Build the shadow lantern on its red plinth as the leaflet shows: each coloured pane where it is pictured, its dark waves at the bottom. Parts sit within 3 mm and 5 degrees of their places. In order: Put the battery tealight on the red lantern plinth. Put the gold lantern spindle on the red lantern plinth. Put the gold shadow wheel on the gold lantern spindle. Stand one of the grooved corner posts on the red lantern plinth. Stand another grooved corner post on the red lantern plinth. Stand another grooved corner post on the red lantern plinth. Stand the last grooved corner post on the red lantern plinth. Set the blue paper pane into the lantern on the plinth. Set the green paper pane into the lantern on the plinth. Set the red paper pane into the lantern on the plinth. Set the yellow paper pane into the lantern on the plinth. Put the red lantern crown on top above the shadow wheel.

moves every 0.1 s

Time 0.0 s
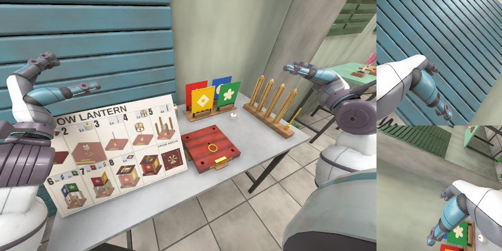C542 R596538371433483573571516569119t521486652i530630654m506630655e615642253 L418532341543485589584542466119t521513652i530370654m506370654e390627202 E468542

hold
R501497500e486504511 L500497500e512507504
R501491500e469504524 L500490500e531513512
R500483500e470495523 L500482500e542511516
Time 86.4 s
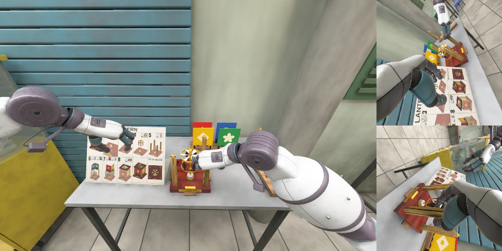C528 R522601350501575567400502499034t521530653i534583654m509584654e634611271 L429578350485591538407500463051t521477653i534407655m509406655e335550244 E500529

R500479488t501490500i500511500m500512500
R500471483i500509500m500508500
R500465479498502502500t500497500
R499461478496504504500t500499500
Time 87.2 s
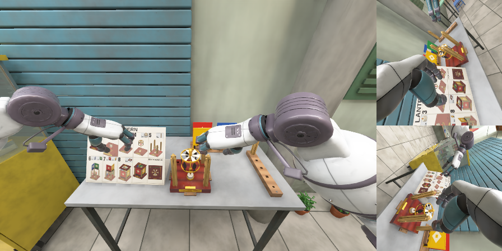C528 R526573337499582557401490513052t521522653i534594654m509594654e635600280 L429578350486591538407501463051t521477653i534407655m509406655e335550244 E500529

R534471515489512511500
R537476520489513510500
R537482523489512510500
R537486526490512511500
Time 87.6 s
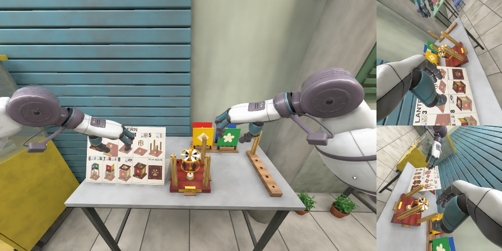C528 R543561346494591541409477535052t521522653i534594654m509594654e640595278 L429578350486591538407501463051t521477653i534407655m509406655e335550244 E500529

R538489528490513511500e507500491
R538492528490513510500
R538495529490512510500
R538497530490512510500
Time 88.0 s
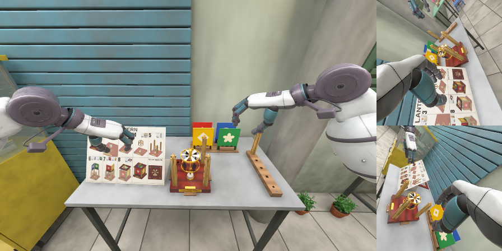C528 R557559356486594530420471553052t521522653i534594654m509594654e643595274 L429578350486591538407501463051t521477653i534407655m509406655e335550244 E500529

R537499530490512510500
R536502531490512510500
R536504531490513510500
R536506531491513510500
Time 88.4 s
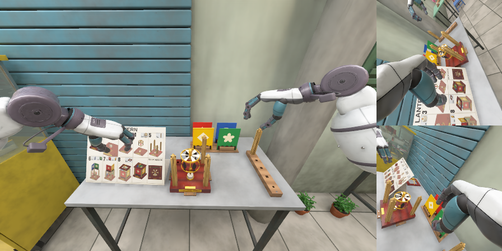C528 R574559371474595516439470573052t521522653i534594654m509594654e644594273 L429578350485591538407501463051t521477653i534407655m509406655e335550244 E500529

R536508531491512510500
R535510531490512510500
R534511532490513510500
R534513532490513510500
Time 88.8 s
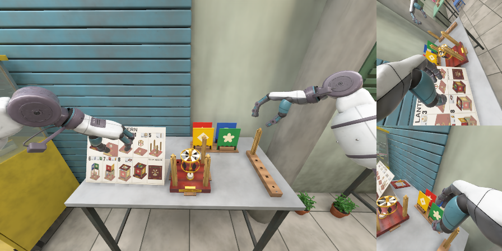C528 R589564384460592507458475587052t521522653i534594654m509594654e643594275 L429578350485591538407500463051t521477653i534407655m509406655e335550244 E500529

R533516531491512510500
R532518531491512510500
R532520530490513510500
R531521530490513510500
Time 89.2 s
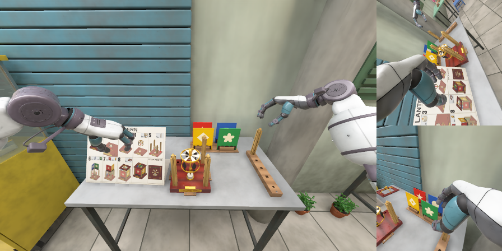C528 R603571397447585502478485596052t521522653i534594654m509594654e641594278 L429578350485591538407500463051t521477653i534407655m509406655e335550244 E500529

R528525529490512510500
R526528528491512509500
R523532524492511508500
R519535520494509506500
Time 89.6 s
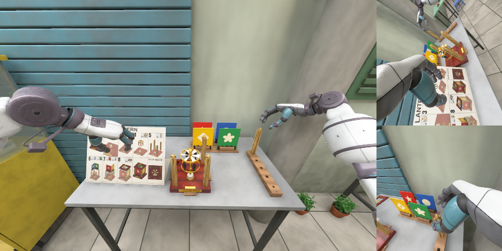C528 R613583408435576500496497600052t521522653i534594654m509594654e638594282 L429578350485591538407500463051t521477653i534407655m509406655e335550244 E500529

R512531513496506503500
R504522505498504502500
R500512501499502501500
R499504500
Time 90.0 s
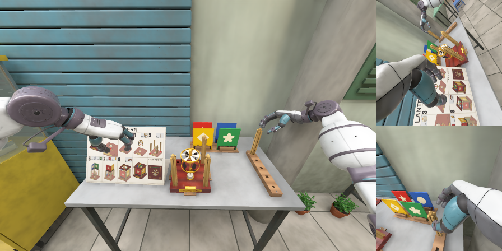C528 R615591411432574500500500600052t521522653i534594654m509594654e636597282 L429578350485591538407500463051t521477653i534407655m509406655e335550245 E500529

hold
hold
hold
R494504498500500499500t500503500i500497500m500498500
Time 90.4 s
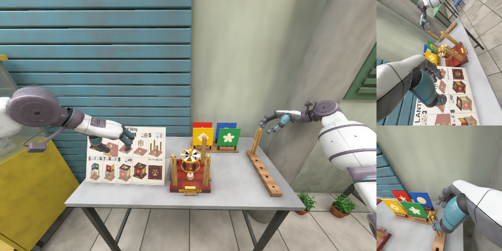C528 R615591411433574500501500600052t521522653i534594654m509594654e636597282 L429578350485591538407500463051t521477653i534407655m509406655e335550244 E500529

R488510497499500498500t500506500i500495500m500495500
R485516497
R484520498t500505500i500495500m500495500
R487519499t500504500i500495500m500495500
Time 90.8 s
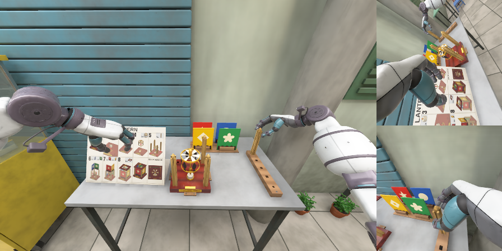C528 R608599410434575500500501600039t522528653i534588654m509588654e635601279 L429578350485591538407500463051t521477653i534407655m509406655e335550245 E500529

R491515500t500504500i500495500
R496508500t500504500i500495500m500495500
Rt500504500i500495500m500495500
Rt500504500i500495500
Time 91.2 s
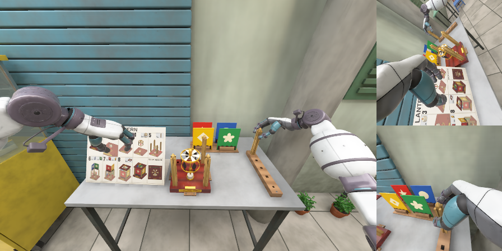C528 R607602410434575500500501600029t522533653i534582655m509582654e634604278 L429578350485591538407500463051t521477653i534407655m509406655e335550244 E500529

Rt500504500i500495500m500495500
Rt500504500i500495500m500495500
Rt500504500i500495500m500495500
Rt499505500i500495500m500495500
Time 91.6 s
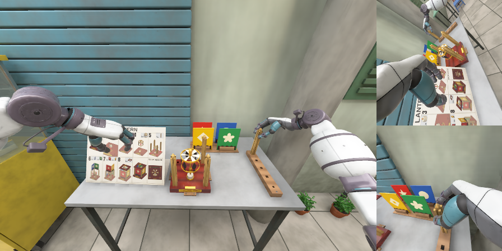C528 R607602410434575500500501600020t522536653i534576655m509577654e634604278 L429578350485591538407500463051t521477653i534407655m509406655e335550244 E500529

Rt499501500i500499500m499500500
Rt500505498i499498499m500499499
Rt501510497i499497498m500497498
Rt501512497i499495498m500495498
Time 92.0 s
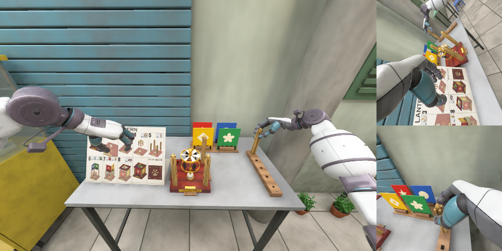C528 R607602410434575500500501600018t521537653i534576654m509577654e634604278 L429578350485591538407500463051t521477653i534407655m509406655e335550244 E500529

hold
Ri499494498m499495498
hold
hold
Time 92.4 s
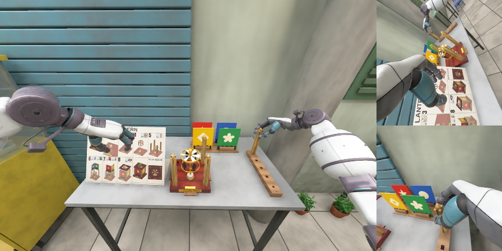C528 R607602410434575500500501600017t522538653i534575654m509576654e634604278 L429578350485591538407500463051t521477653i534407655m509406655e335550244 E500529

R499499500e509492496
Re518484492
R501499500e521480490
R501500500500501500500e521478491
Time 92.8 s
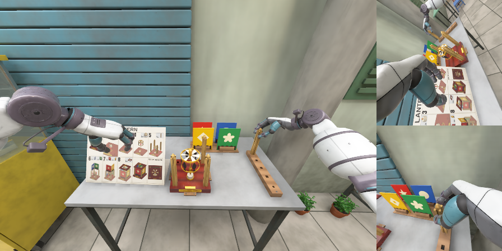C528 R607602410434575499500501600017t522538653i534575654m509576654e640598276 L429578350485591538407500463051t521477653i534407655m509406655e335550245 E500529

Re520477491
R500499500e517478492
Re515478493
Re514478494
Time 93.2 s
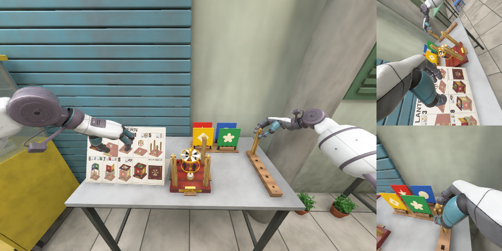C528 R606602410434575500501501600017t522538653i534575654m509576654e648588273 L429579350485591538407500463051t521477653i534407655m509406655e335550244 E500529

R501500500e512481495
Re507489497
hold
hold
R500499500
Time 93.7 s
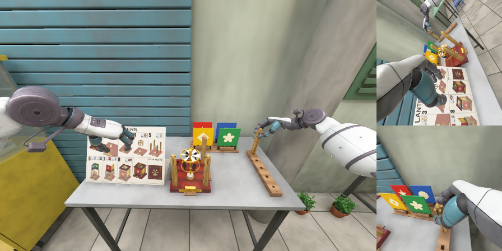C528 R607602410434575500501501600017t522538653i534575654m509576654e651583272 L429578350485591538407500463051t521477653i534407655m509406655e335550244 E500529

R500493500
R500485500
R500474500
R498465500
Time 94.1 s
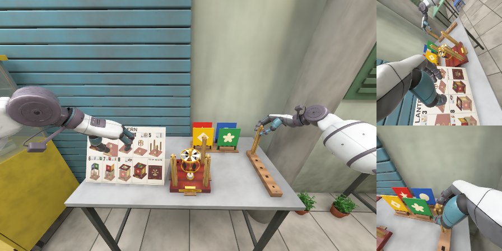C528 R607595410434575500501501600017t522538653i534575654m509576654e651581272 L429578350485591538407500463051t521477653i534407655m509406655e335550244 E500529

R489459502
R479459505
R469461507e493486517
R462464508e491487518
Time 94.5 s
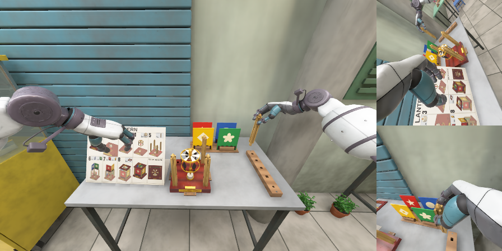C528 R598578411434575500501501600017t522538653i534575654m509576654e649575278 L429578350485591538407500463051t521477653i534407655m509406655e335550245 E500529

R458468507e489490519
R454471505e488492519
R453474503501499500500e487493519
R451478502e486494518
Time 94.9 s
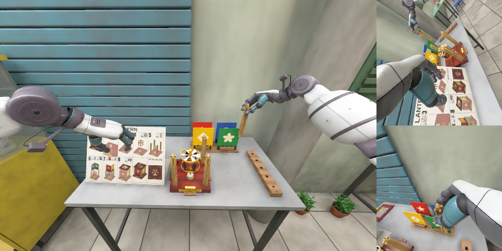C528 R579565414434576500501501600017t522538653i534575654m509576654e644571286 L429578350485591538407500463051t521477653i534407655m509406655e335550245 E500529

R450482501
R448484499500500501500
R448488496
R448490495
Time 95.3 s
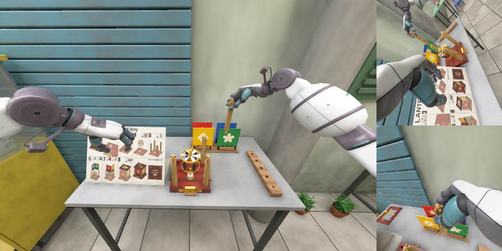C528 R559559413434575500501501600017t521538653i534575654m509576654e637570294 L429579350485591538407500463051t521477653i534407655m509406655e335550245 E500529

R447493493e485498515
R447497492e486497514
R447501490
R448504488
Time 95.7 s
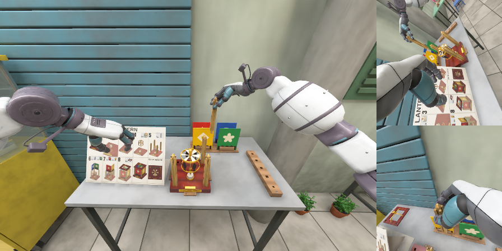C528 R536557410434575500501501600017t521538653i534575654m509576654e630570300 L429578350485591538407500463051t521477653i534407655m509406655e335550245 E500529

R449508486
R450512485
R451516483500499500500
R453519482e485510508
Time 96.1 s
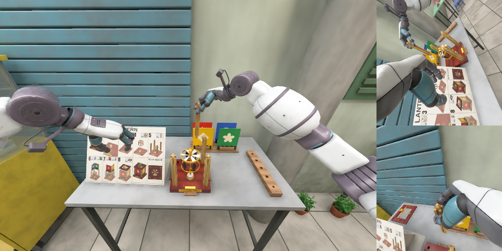C528 R512562403434575500500501600017t522538653i534575654m509576654e623574305 L429578350485591538407500463051t521477653i534407655m509406655e335550245 E500529

R455524481e486512506
R459528480e486516504
R463533480
R468537482
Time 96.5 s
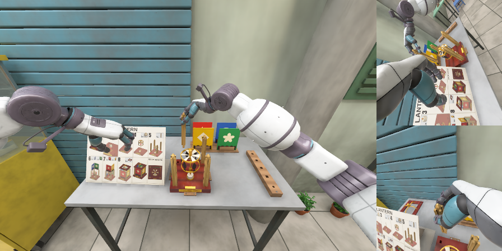C528 R495572395434575500500500600017t522538653i534575654m509576654e617581307 L429578350485591538407500463051t521477653i534407655m509406655e335550245 E500529

R478541488
R489540493e498520492
R497531497
R500520499
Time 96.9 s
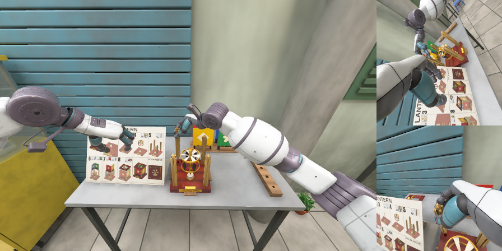C528 R487590390434575500500500600017t521538653i534575654m509576654e615589304 L429578350485591538407500463051t521477653i534407655m509406655e335550244 E500529

R500510500
R500503500
hold
hold
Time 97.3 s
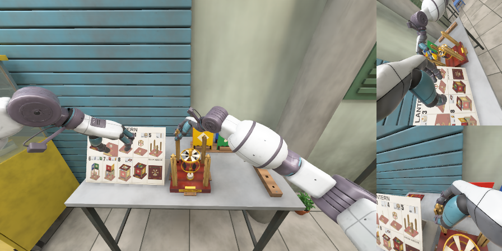C528 R487593390434575500500500600017t522538653i534575654m509576654e615591303 L429579350485591538407500463051t521477653i534407655m509406655e335550244 E500529

hold
R498500500499500499500
R496501501498499498500
R495502501498499498500
R497503500
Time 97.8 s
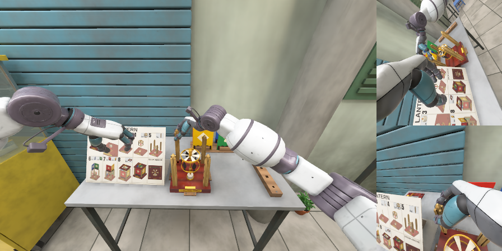C528 R486593390436577498499503600017t522538653i534575654m509576654e613590305 L429579350485591538407500463051t521477653i534407655m509406655e335550244 E500529

hold
hold
R500500500
hold
hold
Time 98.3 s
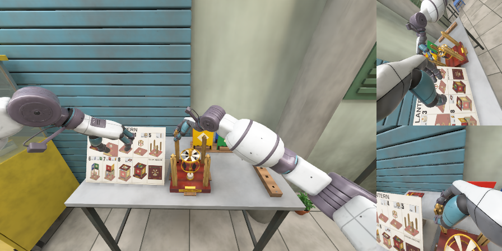C528 R486594390436577497499503600017t521538653i534575654m509576654e613590305 L429579350485591538407500463051t521477653i534407655m509406655e335550244 E500529

hold
R500501499
R500502499
R500504499
R500505500
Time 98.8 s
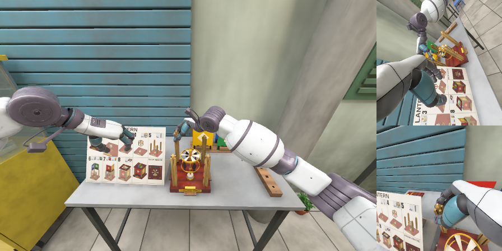C528 R486595390436577497499503600017t521538653i534575654m509576654e613591305 L429578350485591538407500463051t521477653i534407655m509406655e335550245 E500529

R500505500
R500504500
R500505500
R500505500500499500500
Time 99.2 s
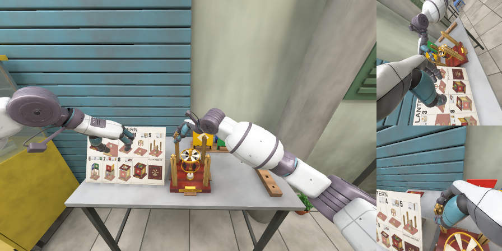C528 R486597390436577497499503600017t521538653i534575654m509576654e613592304 L429579350485591538407500463051t521477653i534407655m509406655e335550244 E500529

R500505500
R500505500
R500505500499499500500
R499505501
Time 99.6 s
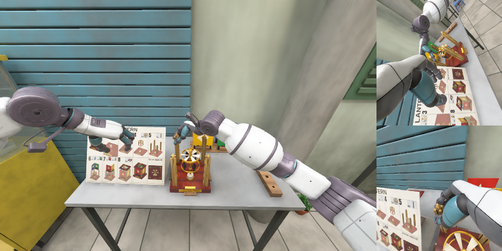C528 R486599390436577496498503600017t521538653i534575654m509576654e613593304 L429579350485591538407500463051t521477653i534407655m509406655e335550244 E500529

R499505501t500511497i499495499
R500505500
R500504499
R500503499
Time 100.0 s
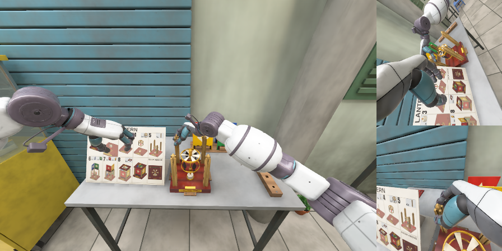C528 R485601390436577496497504600017t521538653i533575654m509576654e613594303 L429579350485591538407500463051t521477653i534407655m509406655e335550244 E500529

R500502500
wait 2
R500501500t501508498i499496499m500496499
R500500500t500503500i500499500m500499500
Rt500499500i500501500m500501500
hold
Rt500499500i500501500m500501500
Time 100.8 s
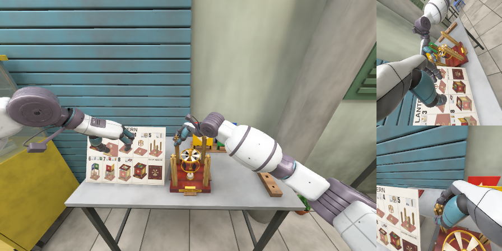C528 R485601390436577496497504600020t521536653i534577655m509578654e613594303 L429579350485591538407500463051t521477653i534407655m509406655e335550244 E500529

Ri500501500m500501500
Rt500497500i500503500m500503500
R502496500t500494500i500508500m500507500
R505490500t500491500i500511500m500510500e505491502
R511480501t500492500i500510500m500509500
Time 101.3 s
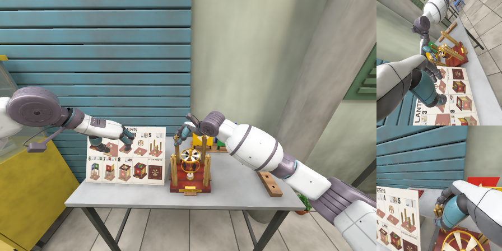C528 R486599390436577496497504600033t521531653i534584655m509584654e614592303 L429578350485591538407500463051t521477653i534407655m509406655e335550244 E500529

R516473501
R520466501500500498500
R521464502500500496500
R526466508500500492500
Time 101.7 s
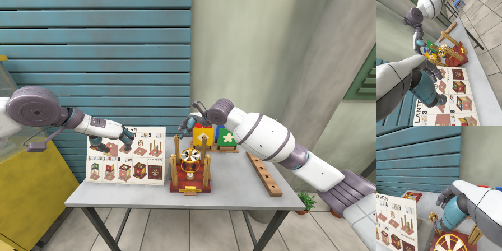C528 R494586391438578496498503600043t521526653i534590655m509590654e618584304 L429578350485591538407500463051t521477653i534407655m509406655e335550244 E500529

R533472515500500487500e508464508
R537482523500500484500e505464509
R539494528500500483500e500471509
R538504531500500482500e497477508
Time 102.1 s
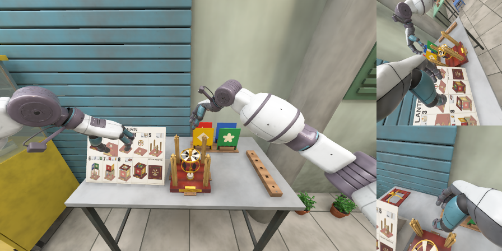C528 R508578398454588496498503600043t521526653i534590655m509590654e620571308 L429578350485591538407500463051t521477653i534407655m509406655e335550245 E500529

R537508533501501481500e494479509
R536511534501501481500e492481509
R535513534501501481500e491483509
R535512533501501481500
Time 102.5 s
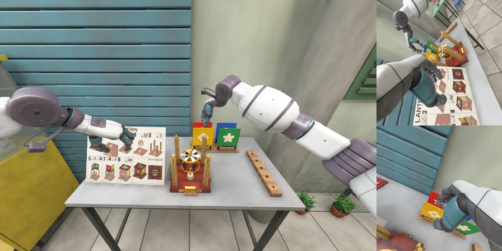C528 R528583415482598497500503600043t521526653i534590655m509590654e617562312 L429578350485591538407500463051t521477653i534407655m509406655e335550245 E500529

R536513533501501481500
R536511534502500481500
R536510534502500481500
R537508534501501481500e484486509
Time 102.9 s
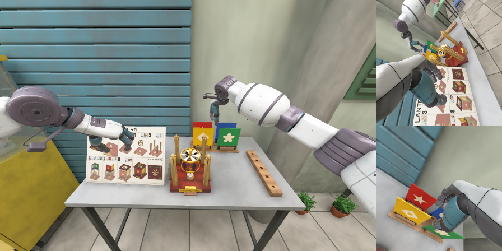C528 R545588429510599498501502600043t521526653i534590655m509590654e611557316 L429578350485591538407500463051t521477653i534407655m509406655e335550245 E500529

R537507533501501481500e482486510
R536505530502500484500e486489508
R533505526502500488500e489493506
R526506519502500492500
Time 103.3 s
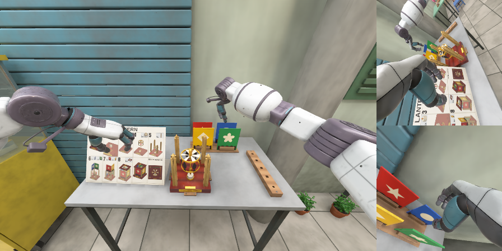C528 R560590441530595498502502600043t521526653i534590655m509590654e604552320 L429578350485591538407500463051t521477653i534407655m509406655e335550244 E500529

R515509511
R506508505
hold
hold
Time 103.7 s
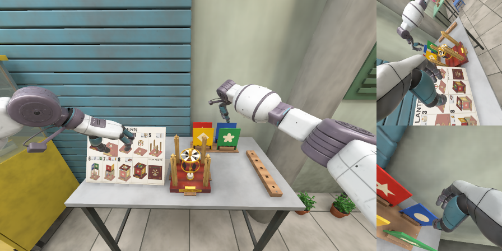C528 R566593445535594499502500600043t521526653i534590655m509590654e603552320 L429578350485591538407500463051t521477653i534407655m509406655e335550244 E500529

hold
hold
R501506499t501504500i500497500m500498500
R503513499t501507500i500495500m500496500
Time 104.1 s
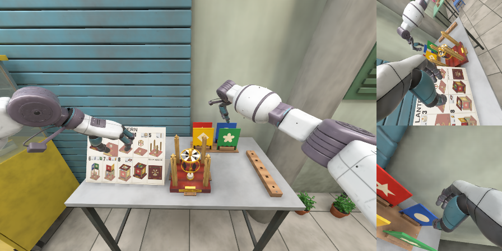C528 R566593445535594499502500600042t521527653i534590655m509589654e604553320 L429578350485591538407501463051t521477653i534407655m509406655e335550245 E500529

R504522499501499500500i500495500
R504526499t500505500i500495500m500496500
R503524499t500504500i500495500m500496500
R501516500t500504500i500495500m500496500
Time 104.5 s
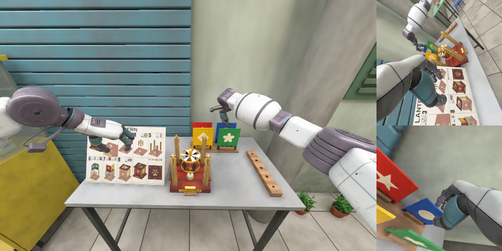C528 R568603445535594500501499600029t522534653i534583655m509584654e605558318 L429578350485591538407500463051t521477653i534407655m509406655e335550244 E500529

R500508499t500504500i500495500m500496500
R500503499t500504500i500495500m500496500
Rt499504500i500495500m500496500
Rt499504500i500495500m500496500
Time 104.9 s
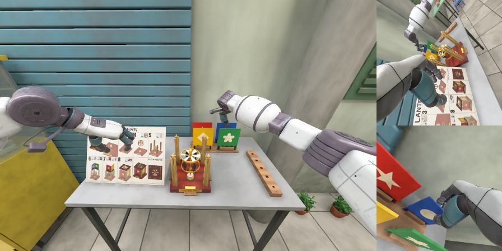C528 R568605445535594500501499600019t522539653i534577655m509579654e606560318 L429578350485591538407500463051t521477653i534407655m509406655e335550245 E500529

Rt500504500i500495500m500496500
Rt500505500i500494500m500496500
Rt500505500i500494500m500496500
Rt500505500i500494500m500496500
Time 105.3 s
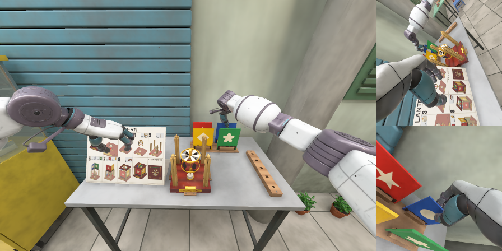C528 R568605445535594500501499600007t521544653i534570655m509574654e606560318 L429578350485591538407500463051t521477653i534407655m509406655e335550244 E500529

Rt500505500i500494500m500496500
Rt500500499i500498500m500496501
Rt500500499m500496500
Rm500495500
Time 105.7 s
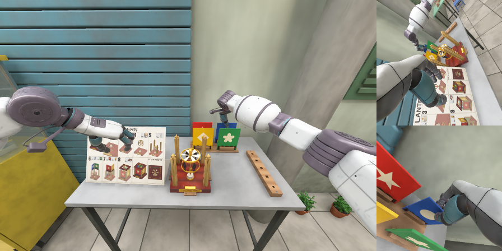C528 R568605445535594500501499600003t521545653i534567655m509569655e606560318 L429578350485591538407500463051t521477653i534407655m509406655e335550245 E500529

Rt500502500i499496499m500499500
Rt501507498i499494498m500499498
Rt501512497i499493498m500497498
Rt501513496i498493497m500496498
Ri498492497
hold
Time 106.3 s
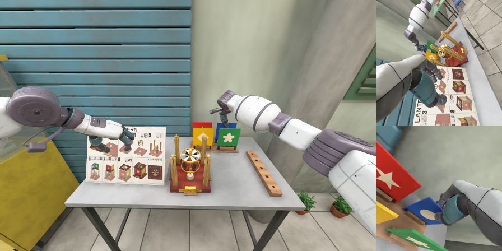C528 R568605445535594500501499600000t521547653i534566655m509567654e606560318 L429578350485591538407500463051t521477653i534407655m509406655e335550244 E500529

R500499500
R500493500e501493501
R500485500
R500474500
